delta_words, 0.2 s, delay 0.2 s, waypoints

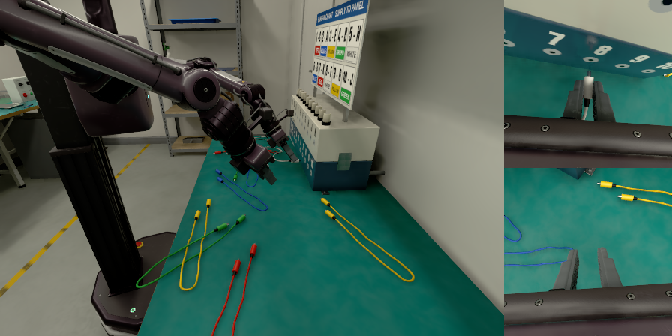R 32 305 539, 45 82 35, 61 0 -79, 24. L 149 391 830, 58 78 -25, 0 -31 -95, 11. Base. Camera 449, -1 46 89, 100 2 0

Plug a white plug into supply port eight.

R right 0 tipaway 0 L near 2 tipaway 0 close 11 B500500500
